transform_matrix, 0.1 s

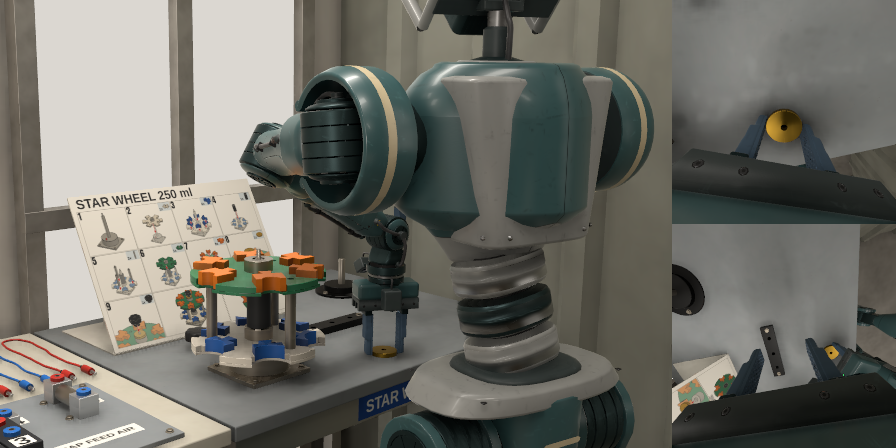R 540 -196 182, 0 0 -100, -97 -23 0, 59. L 397 -96 14, 0 1 -100, -31 -95 -1, 47. Base. Camera -879 831 527, 83 -53 -18, -54 -84 1
right matrix: 0.228 -0.974 0.004 0.540 -0.974 -0.228 -0.003 -0.196 0.004 -0.003 -1.000 0.182; gripper: 0.059
left matrix: 0.951 -0.309 -0.002 0.397 -0.309 -0.951 0.007 -0.096 -0.004 -0.006 -1.000 0.014; gripper: 0.047
base: 0.000 0.000 0.000

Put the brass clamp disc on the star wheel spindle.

left matrix: 0.951 -0.309 -0.002 0.398 -0.309 -0.951 0.007 -0.094 -0.004 -0.006 -1.000 0.025; gripper: 0.036
